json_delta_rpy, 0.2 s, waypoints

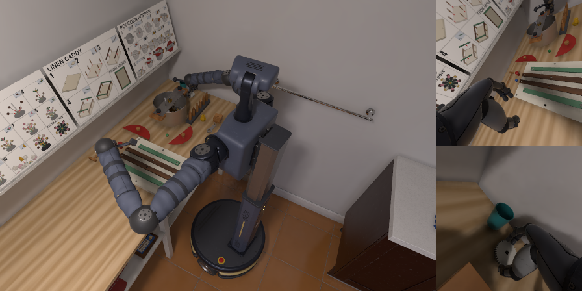R 713 -419 867, 1 -2 -100, 52 -86 2, 52, tips 15 13 124, 24 79 125, 7 80 126, -10 41 58, -22 41 53. L 430 401 1123, 0 0 -100, -87 50 0, 41, tips 16 -19 124, 24 -75 125, 6 -75 125, -10 -41 66, -21 -39 60. Base. Camera -334 761 2090, 36 -56 -75, -79 -60 7

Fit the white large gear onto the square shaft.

{"right": {"position": {"x": 0.5, "y": 1.0, "z": 21.8}, "rotation": {"roll": 0.0, "pitch": -0.1, "yaw": 0.0}, "grip": 0.38, "thumb": {"thumb_x": 1.1, "thumb_y": 21.3, "thumb_z": -3.1}, "index": {"index_x": -1.1, "index_y": -10.3, "index_z": -1.1}, "middle": {"middle_x": -0.2, "middle_y": -11.3, "middle_z": -2.2}, "ring": {"ring_x": 0.0, "ring_y": 1.0, "ring_z": -2.0}, "little": {"little_x": 0.0, "little_y": 1.0, "little_z": -2.0}}, "left": {"position": {"x": -0.3, "y": 0.0, "z": 0.3}, "thumb": {"thumb_x": 0.2, "thumb_y": 0.0, "thumb_z": 0.1}, "index": {"index_x": -0.7, "index_y": -0.5, "index_z": -0.7}, "middle": {"middle_x": 0.0, "middle_y": 0.1, "middle_z": 0.0}, "ring": {"ring_x": 0.0, "ring_y": 0.4, "ring_z": -0.6}, "little": {"little_x": 0.6, "little_y": -0.1, "little_z": -0.5}}}
